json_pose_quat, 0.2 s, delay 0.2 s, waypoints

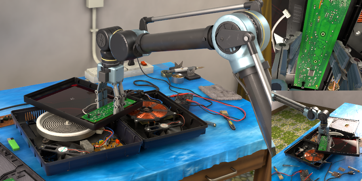R 857 532 94, 1 -1 -100, -59 -81 1, 65. Camera -644 451 772, 92 -1 -38, 1 -100 4
{"arm": {"position": [0.857, 0.532, 0.094], "rotation": [0.004, 0.950, -0.312, 0.004], "gripper": 0.065}}

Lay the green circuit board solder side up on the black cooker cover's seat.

{"arm": {"position": [0.857, 0.532, 0.088], "rotation": [0.001, 0.949, -0.317, 0.004], "gripper": 0.069}}
